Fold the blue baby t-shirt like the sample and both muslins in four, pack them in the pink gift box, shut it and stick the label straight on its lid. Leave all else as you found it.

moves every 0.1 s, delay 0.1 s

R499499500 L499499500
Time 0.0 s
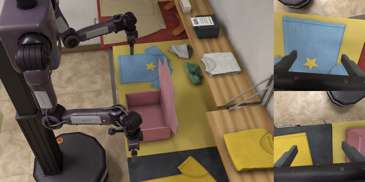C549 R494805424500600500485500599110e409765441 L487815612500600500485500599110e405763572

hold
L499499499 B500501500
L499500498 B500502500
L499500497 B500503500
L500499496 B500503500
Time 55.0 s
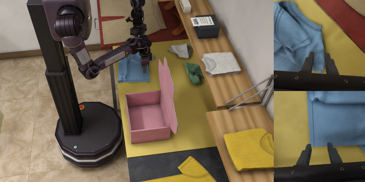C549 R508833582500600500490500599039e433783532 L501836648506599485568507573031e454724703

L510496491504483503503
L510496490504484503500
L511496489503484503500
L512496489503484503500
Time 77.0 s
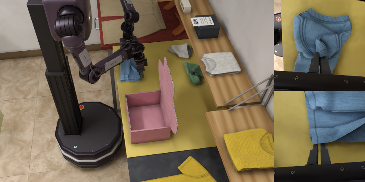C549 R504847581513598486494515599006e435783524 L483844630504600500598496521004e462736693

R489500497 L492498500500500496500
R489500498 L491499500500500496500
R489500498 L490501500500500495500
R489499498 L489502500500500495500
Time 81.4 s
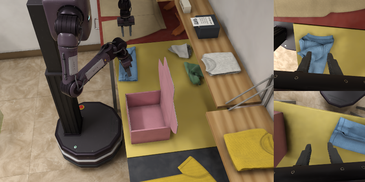C549 R484823564520598496461512591040e417779497 L479823654504598479599499515039e430716712

hold
R501497496 L500499493501503499500
R503491490500502499500 L499499482502509498500
R504487486500503498500 L499500474503514497503e524505494
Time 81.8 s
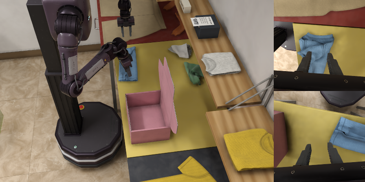C549 R485822563520598496462512592040e416779497 L479823652505598480599498512039e431716712

R505486484501502498500 L500500472503516496500
R505487484501502498500 L500500473503515496500
R504489485500503498500 L498500474503515497500
R504490484500503497500 L499500474503515497500
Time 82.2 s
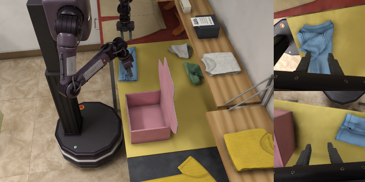C549 R487816556523597496466512593040e414778495 L479824640506598483599492488042e441719709

R503491483500503498500 L500501474503515497500
R502493481500503498500 L500501474503515497500
R502494479501502498500 L500501474503515497500
R502494477501502498500 L500501474503516496500
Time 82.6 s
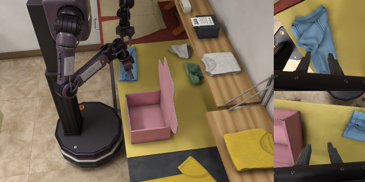C549 R489813549526596495470513595040e411776492 L480824629506599487593489466042e452723704

R503495475501502498500 L500501474502515496500e526506480
R504495474501502498500 L500502475502515497500e526505479
R503496474501502499500 L500502475503515497500e526507477
R503496476500502498500 L500502475503515498500e526506474
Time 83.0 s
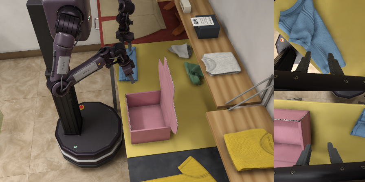C549 R491811538528596496473511596040e400776496 L480825618508599489582487444042e464726695

R502497478500503498500 L501503473503515499500
R501498482501503498500 L501504472504516501500
R501498487501502498500 L501505470504516501500
R500498493 L501505470504516501500
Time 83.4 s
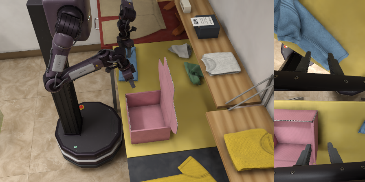C549 R492810529530595497477511597040e393776504 L481827606506599492566490426042e475729682

R499499497 L501507469504516502500
L501508469504516501500
L501509470504516501500
L500509472504515501500
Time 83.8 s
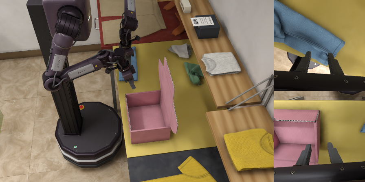C549 R492810528531595497477511597040e391776506 L482831593503600497546496411042e484732665

L500509475504515501500
L500510478504516501500
L501510481504516501500
L501511486504516501500
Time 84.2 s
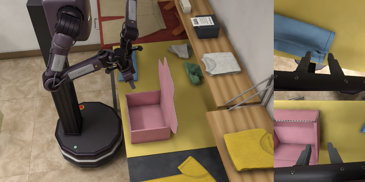C549 R492810528531595497477511597040e391776506 L482835582501600503523503403042e488735648

L500511491504516501500
L499510495503512501500
L499511499
L499512500500501500500e499503493
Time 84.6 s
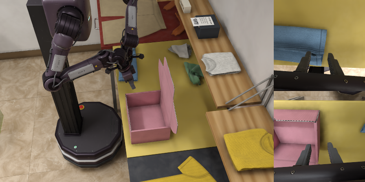C549 R492810527531595497477511597040e391776506 L483840578500600509503509400042e488736637

L500512501
L500512501501500500500
L499514501
L499514500
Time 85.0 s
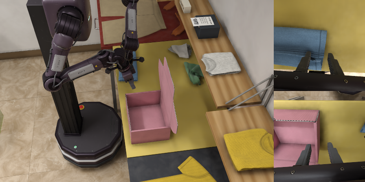C549 R492810528531595497477511597040e392777506 L483846578500600510503510401042e487738634

L499515501
L499511501500500499500
hold
hold
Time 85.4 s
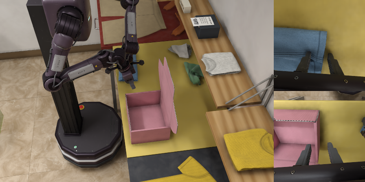C549 R492810528531595497477511597040e392777506 L483851578500599510503510401041e486742632

hold
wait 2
R499499502
hold
hold
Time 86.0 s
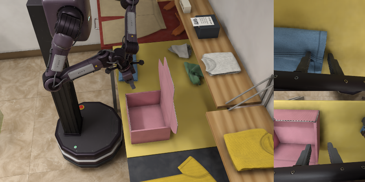C549 R492810528531595497477511597040e392777505 L483851578501600510503510401041e486742632

hold
L499502500500500500495
hold
L499502501
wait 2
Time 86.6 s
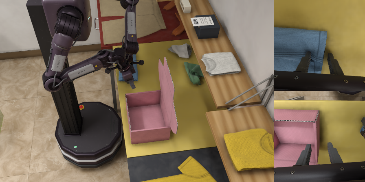C549 R492810528531595497477511597040e392777505 L483851578500600509503509401040e486742633

hold
L498501502500500500495
hold
L499502503500500500493
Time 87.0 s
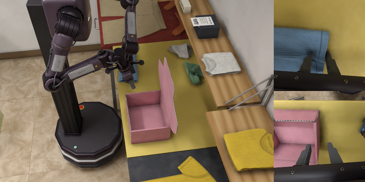C549 R492810528531595497477511597040e392777505 L483851578500600510503510401031e486742633

L499502504
L498501504500500500495
L499502506
L499502506500500500494
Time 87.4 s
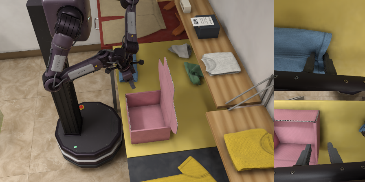C549 R492810528531595497477511597040e392777505 L483851579500599510503510401020e486741633

L499502507
L499502506500500500495
L499502506
L499503506500500500496
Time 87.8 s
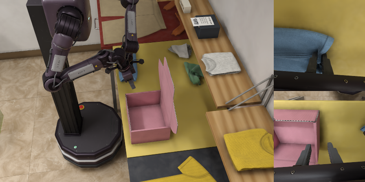C549 R492810528531595497477511597040e392777505 L483851580500599510503510401011e486741634

L499502506
L499502505
R499500501500501500500
L499503503
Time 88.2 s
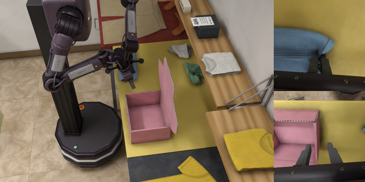C549 R492810528531595497477511597040e392777505 L483851581500599510503510401006e486741636

R499499501
L499502503500500500490
hold
hold
L499503503
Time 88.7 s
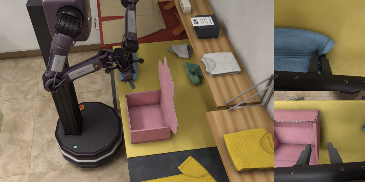C549 R492810528531595496478511597040e392777505 L483851581500599510503510401006e486741636

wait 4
L499502503
hold
hold
L499503503
hold
hold
L499495504498499500500
L499490506495499500500
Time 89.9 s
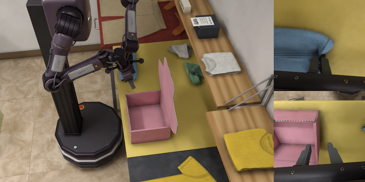C549 R492810528531595496478511597040e392777505 L483851581500599510503510401005e486741636

L499488508494500500500
L499487508494500500500
L499486508495500500500
L499485508495500499500
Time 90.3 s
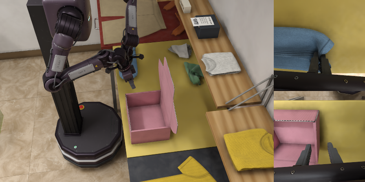C549 R492810528531595496478511597040e392777505 L482847584500600502503502400005e487738645

L498486509494500500500
L498487510494500500500
L499487511495500500500
L499487512495500500500
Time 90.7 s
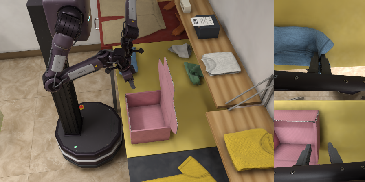C549 R492810528531595496478511597040e392776505 L482841588501600494503494400005e487734656

L499487512494500500500
L498487513492500500500
L498487515492500500500
L498488516493500499500
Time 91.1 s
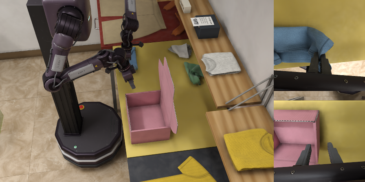C549 R492810528531595496478511597040e392776505 L482835593501599485503485401005e483730669

L498488517493500499500
L498487519492500500500
L498487520492500500500
L498488520493500500500e476487531
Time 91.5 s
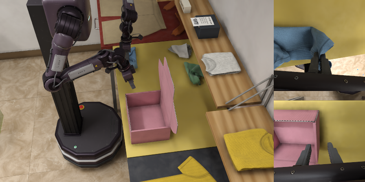C549 R492810528531595496478511597040e392777505 L482829601502597474503474403005e475725684

L498489521493500499500e473488529
L498489520493500499500e471490527
L498493513495500500500
hold
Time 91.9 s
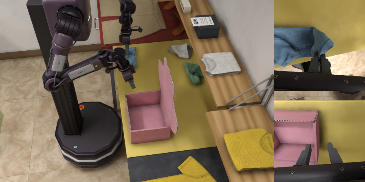C549 R492810528531595496478511597040e392777505 L481824610503593464503464407005e463720697

hold
hold
hold
hold
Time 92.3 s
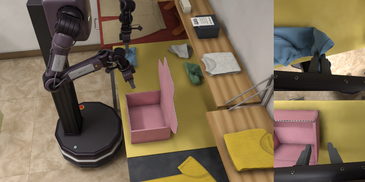C549 R492810528531595496478511597040e392777505 L481824611502593462503462407005e461720698

L498500511496499500500
L497501522491499500500
L497502526489499499500
L498502525489499499500
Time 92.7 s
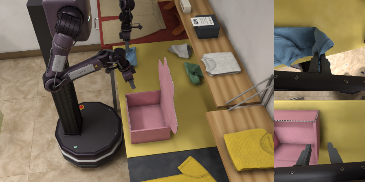C549 R492810528531595496478511597040e392777505 L481824616502590457504457410005e454719703

L498504523489500500500
L498505522489500500500
L498505521490499500500
L498506520490499500500
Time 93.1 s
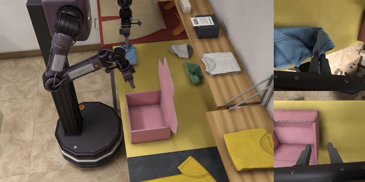C549 R492810528531595496478511597040e392777505 L480826627503582443504443418005e441718709

L498506519489499499500
L497506518489499499500
L498507517490499500500
L498509516491500500500
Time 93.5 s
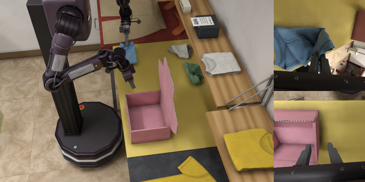C549 R492810528531595496478511597040e392777505 L480829635505572430505430429005e436719710

L498511515492500500500
L498512515492499500500
L498514514492499499500
L498515513492499499500
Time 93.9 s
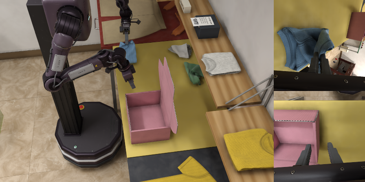C549 R492810528531595496478511597040e392777505 L479834643505562422505421438005e437722710

L499516511491500500500
L499516510492500500500
L498509506495499500500
hold
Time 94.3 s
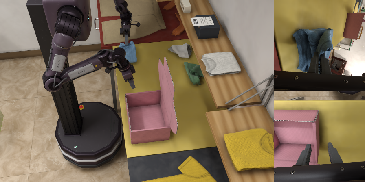C549 R492810528531595496478511597040e392777505 L479841648505551414505414449005e441730707

L499499499
hold
hold
hold
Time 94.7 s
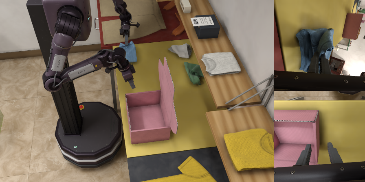C549 R492810528531595496478511597040e392777505 L479842649506550414506413450005e441731706

L500499498
L500499497500501500514
L499499497500501500506
L499499497500500500513
hold
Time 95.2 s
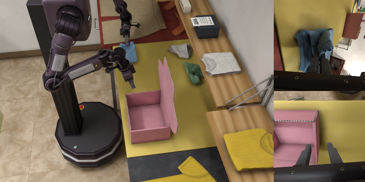C549 R492810528531595496478511597040e392777505 L479842648505550414505413450005e442731706

L500498498500500500507
L499498498
L499498498
hold
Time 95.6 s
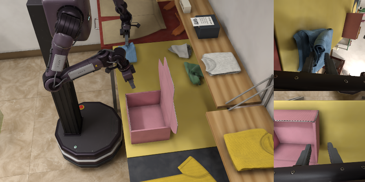C549 R492810528531595496478511597040e392777505 L479841647505550414505413450024e441731706

hold
L499499502
L499499505
L498499509
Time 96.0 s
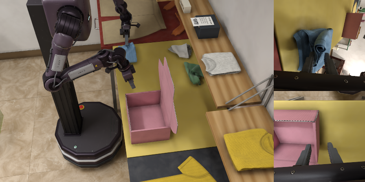C549 R492810528531595496478511597040e392777505 L479841648505550414505413450024e441731706

L497499512
L497499514
L497499516
L497499516
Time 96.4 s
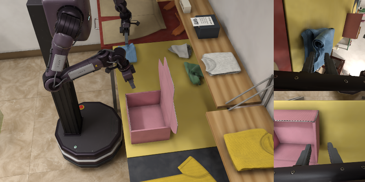C549 R492810528531595496478511597040e392777505 L478841654505550414506413450024e440730707

L498499515
L499498512
L499498509501500500504
L500496506505499501500
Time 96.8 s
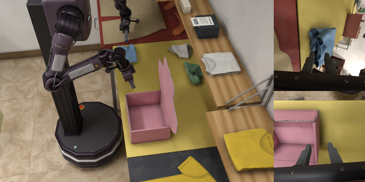C549 R492810528531595496478511597040e392777505 L478841660505550414505413450024e439730707

L501494504508498502508
L501490503510498503500
L501486503511498504508e486482507
L502484503510498503500e482484506
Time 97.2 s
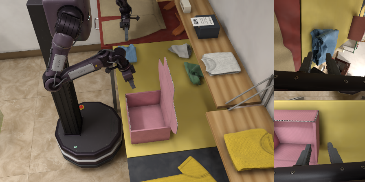C549 R492810528531595496478511597040e392777505 L478838663506560421510420440036e437724709

L502484502510499503504e485488505
L503484501510499504500e489490504
L504485501510498504503e490490503
L503487500510496504500
